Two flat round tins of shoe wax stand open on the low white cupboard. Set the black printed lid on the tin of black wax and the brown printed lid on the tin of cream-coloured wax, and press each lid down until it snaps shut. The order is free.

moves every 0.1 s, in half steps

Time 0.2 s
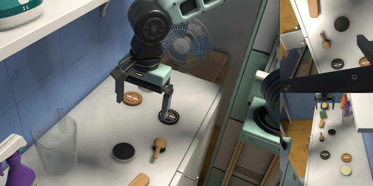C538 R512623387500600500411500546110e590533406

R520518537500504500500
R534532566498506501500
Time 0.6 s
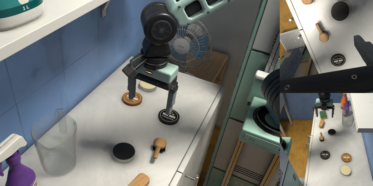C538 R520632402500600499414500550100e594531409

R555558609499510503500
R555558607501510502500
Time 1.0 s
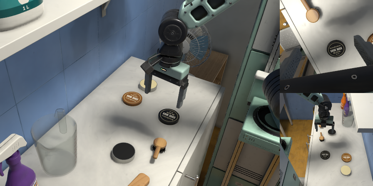C538 R531644425499600498418500557100e597531413

R553564603498510501500
R548578594498510501500
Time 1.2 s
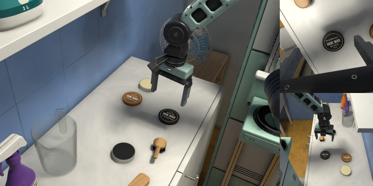C538 R537652436498600497420500560100e594531416

R541590580500510500500
R528590557500510500500
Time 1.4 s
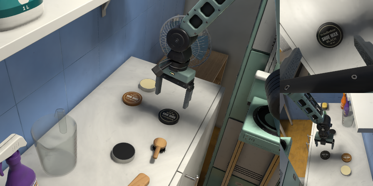C538 R541662444498600497422501563100e588533420

R514578529501508502500
R506550508
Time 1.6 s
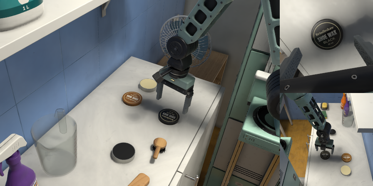C538 R542670446498600497424500564100e580536424

hold
R502502499
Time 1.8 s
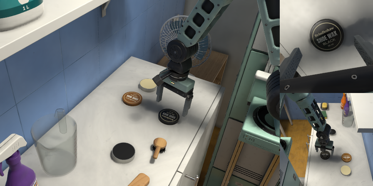C538 R542671446498600497424500565100e578538425

hold
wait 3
R502496499
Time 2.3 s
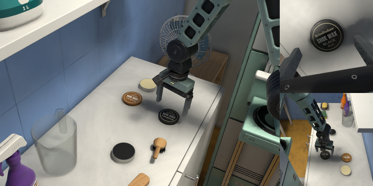C538 R542671446498600497424500565100e578538425

hold
hold
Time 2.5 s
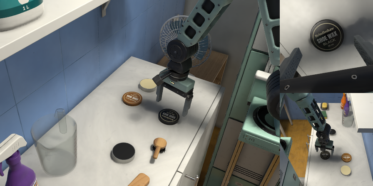C538 R542671446498600498424500564100e578537425

R503502501
R502516499
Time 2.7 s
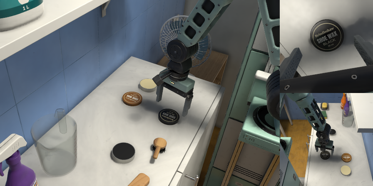C538 R542671446498600498424500564100e578538425

R501532497
R501540497
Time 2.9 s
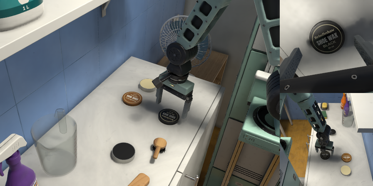C538 R541673446498600498424500565100e575539426

R500542500
R500532500
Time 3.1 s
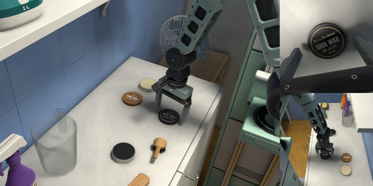C538 R541679445498600497424500564100e571542429

R502520499
R502508499
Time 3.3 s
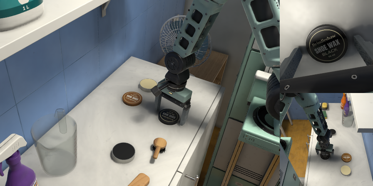C538 R541681445498600497424500564100e569543430

hold
hold
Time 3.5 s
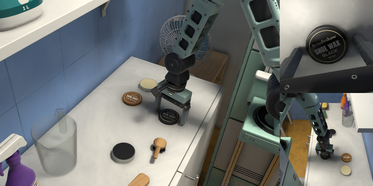C538 R541682445498600497424500564100e569543431

R502498499500500500460
hold
hold
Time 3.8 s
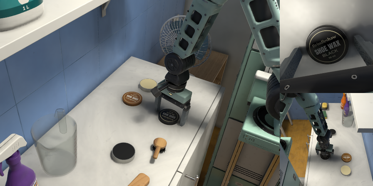C538 R541682445498600497424500564100e569543431

hold
hold
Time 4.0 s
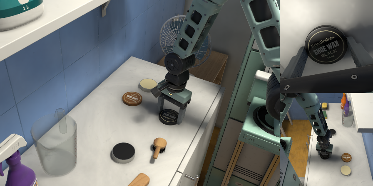C538 R541682445498600497424500564075e569543431

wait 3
R502476499498500501500
R498450496496500502500
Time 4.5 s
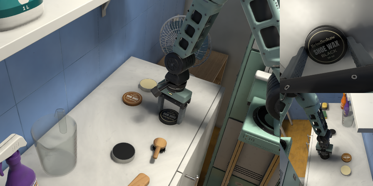C538 R541680445498600497424500564075e570542430

R486432480495500504500
R470430461495500504500
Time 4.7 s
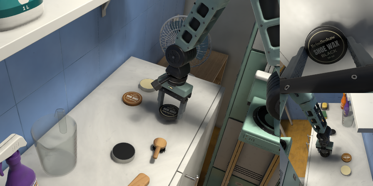C538 R540673444496600495424500565075e576539427

R450452438494500505500
R433480422494500505500
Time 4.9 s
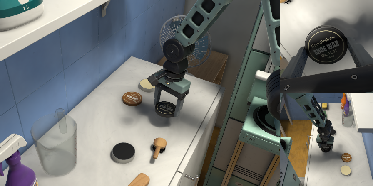C538 R536668440495600494424500565075e579537423

R429498414494500505500
R428500413494500505500
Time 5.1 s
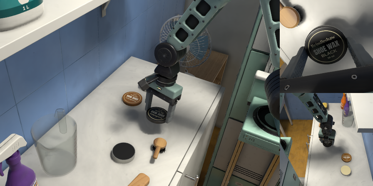C538 R527667429493599492424500565075e576538419

R429498414494500505500
R427498413492500506500
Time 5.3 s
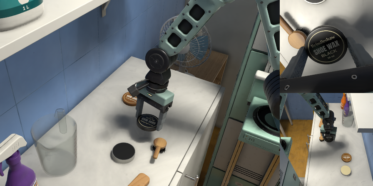C538 R519667420491599490424500565075e572539416

R427500413493500508500
R433504417494500505500
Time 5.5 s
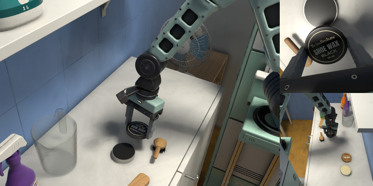C538 R511668410489599487424500565075e568541414

R453518441495500504500
R473528467495500504500
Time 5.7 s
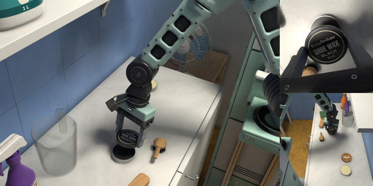C538 R505669403488598485424500565075e564544411

R489522487
hold
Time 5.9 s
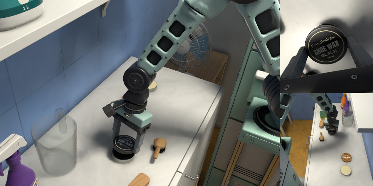C538 R503672401487598484424500565075e562546411

R503498501
hold
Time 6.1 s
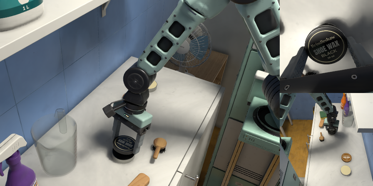C538 R503672401487598484424500565075e562546411

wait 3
R504498503
hold
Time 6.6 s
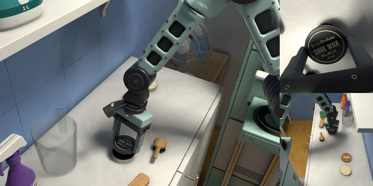C538 R503672402487598484424500565075e562546412

hold
hold
R502510499
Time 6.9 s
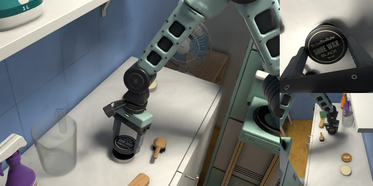C538 R504673402487598484424500565075e562546412

R502520499
R502522499
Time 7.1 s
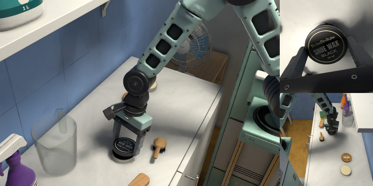C538 R504675402487598484424500565075e560547412

R500514500
R500506500
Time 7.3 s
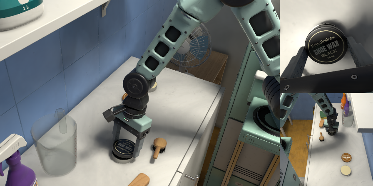C538 R503677402487598484424500565075e559548412

R499502498
R499500494
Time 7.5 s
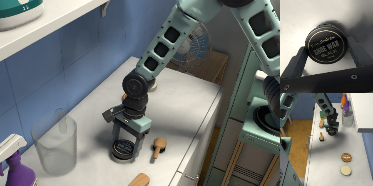C538 R503677401487598484424500565075e558548412

R499498494
R498498496504500498500
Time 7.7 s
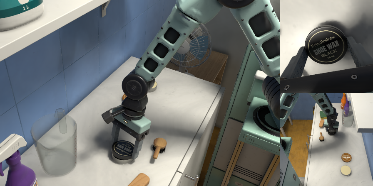C538 R503677401487598484424500565075e558548412

R500500500507500496500
R501502497512500492500
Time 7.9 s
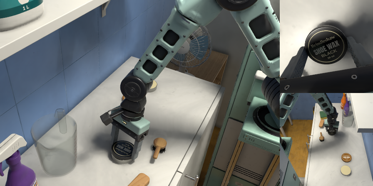C538 R502678401489599487424500565075e557549409

R502502499514500488500
R502502499514500487500
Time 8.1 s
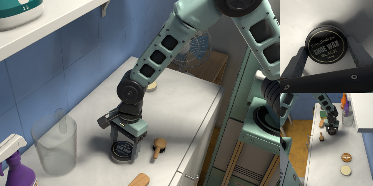C538 R502678400494600493424500565075e557550404

R502502499513500489500
R502502499508500494500
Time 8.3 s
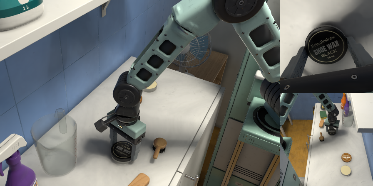C538 R502678400497600497424500564075e556551400

R503502501504500498500
hold
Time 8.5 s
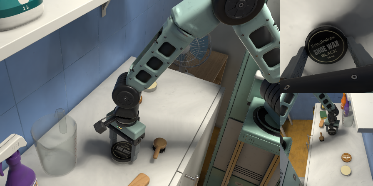C538 R502679400498600497424500565075e555552399

R503500501
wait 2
R502498499500500500511
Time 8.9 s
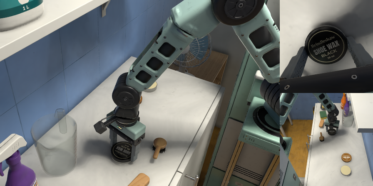C538 R502679400497600497424500565075e555552399

hold
hold
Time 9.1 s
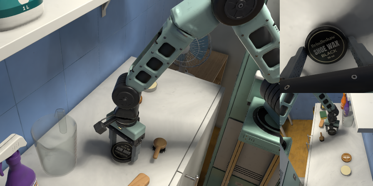C538 R502679400498600497424500565086e555552399

hold
hold
R502492499
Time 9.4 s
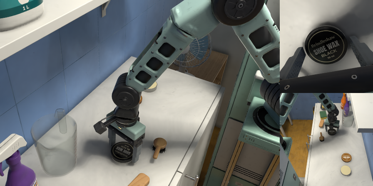C538 R502679400498600497424500565086e555552399

R502488499
R502486499
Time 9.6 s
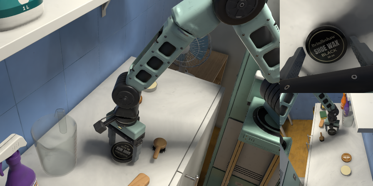C538 R502678400498600497424500565086e556551399

R501488497
R500486496500500500460
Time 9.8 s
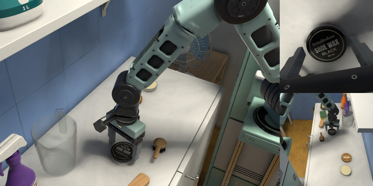C538 R502677400498600497424500565086e556551399

R500488496500500500460
R500492500500500500460
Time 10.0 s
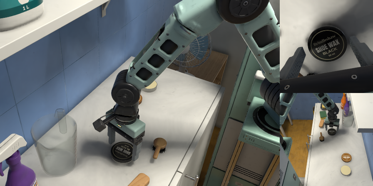C538 R502676399498600498424500565086e557550398

hold
R503500501500500500474
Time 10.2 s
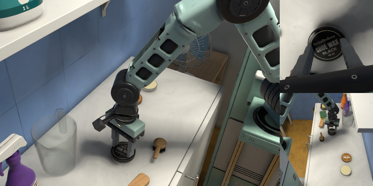C538 R502676399498600498424500565046e557550398

R502504499
R502506499
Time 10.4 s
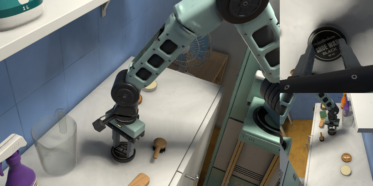C538 R502676399498600498424500564046e557551398

R503508501
R504510500
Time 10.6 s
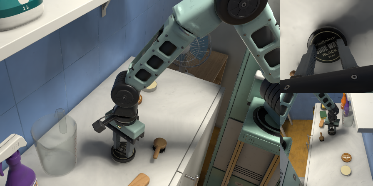C538 R502677399498600498424500564040e556551398

R504512500
R504516500
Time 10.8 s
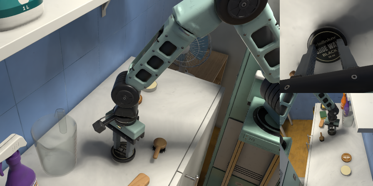C538 R502677399498600498424500565040e556551398

R507520501
R507524501
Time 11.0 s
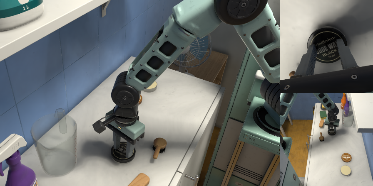C538 R502677399497600498424500565040e556551398

R507528501
R509534500
R509538500
R500500500
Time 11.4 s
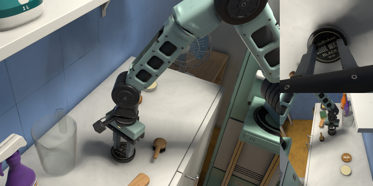C538 R502677399497600498424500565040e556551398

R502500499
R500500500
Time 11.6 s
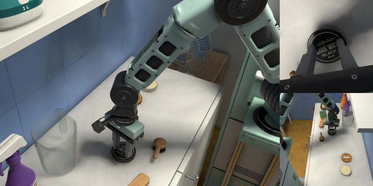C538 R501677399498600498423500564040e556552398

hold
hold
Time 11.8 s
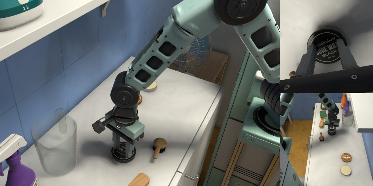C538 R502677399498600498424500564040e556551398

hold
R504478509
R506458522500500500540
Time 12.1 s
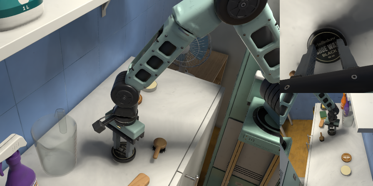C538 R502676400498600498424500564040e557551399

R508460556498500501540
R510476593500500500540
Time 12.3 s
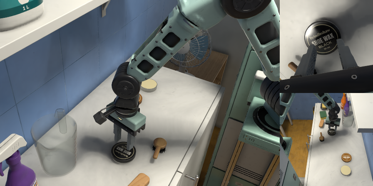C538 R502672405498600497424500564040e559548402

R512490615500500500540
R514498616500500500540
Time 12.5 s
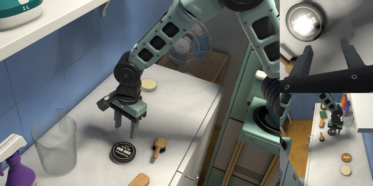C538 R503670417498600497424500564069e560547408

R514500616500500500531
R512500616
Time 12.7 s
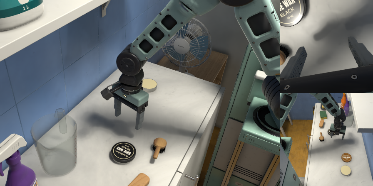C538 R505671429498600497424500564080e559547414

R512498616
R513500618
